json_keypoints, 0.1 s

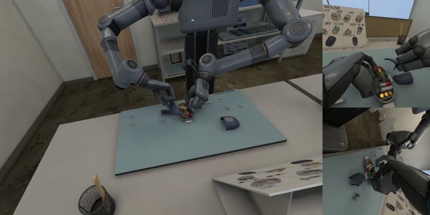R 462 -227 828, 50 26 -82, -45 89 1, 0, tips 19 50 119, 25 63 125, 6 43 75, -13 40 66. L 438 -140 797, 17 -62 -76, -98 -21 -4, 6, tips 17 -30 107, 25 -62 109, 6 -44 75, -13 -40 66. Base. Camera 992 -180 1259, -77 -11 -63, -3 99 -14
{"right": {"points": [401.4, -258.4, 927.1, 466.5, -235.6, 828.3, 457.5, -217.8, 828.6], "thumb": [19.3, 50.3, 119.1], "index": [24.9, 62.9, 124.6], "middle": [5.6, 43.4, 74.7], "ring": [-13.1, 40.3, 66.5]}, "left": {"points": [417.8, -65.4, 888.7, 424.9, -142.9, 796.4, 450.4, -137.5, 797.4], "thumb": [17.1, -30.4, 107.4], "index": [25.3, -62.1, 109.0], "middle": [5.6, -43.9, 74.5], "ring": [-13.1, -40.3, 66.2]}, "base": [0.0, 0.0, 0.000]}

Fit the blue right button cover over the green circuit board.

{"right": {"points": [397.7, -230.0, 921.6, 463.1, -208.7, 822.8, 455.6, -190.2, 823.8], "thumb": [21.7, 57.8, 115.0], "index": [24.0, 54.7, 121.8], "middle": [5.6, 44.0, 74.1], "ring": [-13.3, 40.2, 66.0]}, "left": {"points": [417.1, -64.9, 885.5, 424.2, -142.3, 793.2, 449.8, -136.9, 794.3], "thumb": [17.4, -29.9, 107.3], "index": [24.9, -62.2, 109.0], "middle": [5.6, -43.7, 74.4], "ring": [-13.2, -40.3, 66.3]}}
